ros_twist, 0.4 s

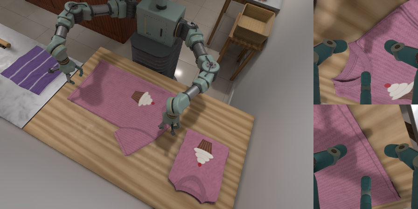R 609 -310 105, 0 0 -100, -87 -49 0, 63, tips 0 -40 146, 34 20 147, -34 20 147. L 607 358 105, 0 0 -100, 86 -50 0, 64, tips 0 40 146, 34 -20 147, -35 -20 147. Base. Camera 962 391 1003, -43 -15 -89, -45 89 7

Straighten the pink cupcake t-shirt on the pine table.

right_twist: {linear: {x: 0.000, y: 0.000, z: -0.031}, angular: {x: 0.00, y: 0.00, z: 0.00}}
right_gripper: {position: 0.064}
right_thumb: {thumb_x: 0.000, thumb_y: 0.000, thumb_z: 0.000}
right_index: {index_x: 0.000, index_y: 0.000, index_z: 0.000}
right_middle: {middle_x: 0.000, middle_y: 0.000, middle_z: 0.000}
left_twist: {linear: {x: 0.002, y: -0.001, z: -0.031}, angular: {x: 0.00, y: 0.00, z: 0.00}}
left_gripper: {position: 0.064}
left_thumb: {thumb_x: 0.000, thumb_y: 0.000, thumb_z: 0.000}
left_index: {index_x: 0.000, index_y: 0.000, index_z: 0.000}
left_middle: {middle_x: 0.000, middle_y: 0.000, middle_z: 0.000}
cmd_vel: {linear: {x: 0.000, y: 0.000}, angular: {z: 0.000}}
